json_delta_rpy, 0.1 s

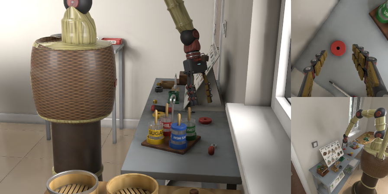R 597 -171 99, 21 -32 -92, -82 -57 1, 68. Camera 472 -1832 603, -7 96 -29, 100 7 1

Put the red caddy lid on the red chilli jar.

{"arm": {"position": {"x": 1.8, "y": -1.0, "z": -6.7}, "rotation": {"roll": 0.1, "pitch": 0.1, "yaw": -0.2}}}
